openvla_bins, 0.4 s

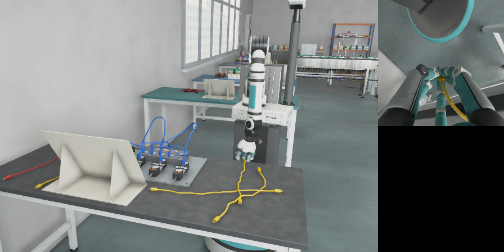R 304 206 1814, -17 87 46, -37 38 -85, 11, tips 0 -12 145, 11 -4 146, 9 10 145, -9 12 146, -12 -4 147. Base. Camera 1499, 1 -96 -29

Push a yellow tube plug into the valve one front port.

128 123 124 128 128 128 0 128 128 128 128 128 128 128 128 128 128 128 128 128 127 127 128 128 128
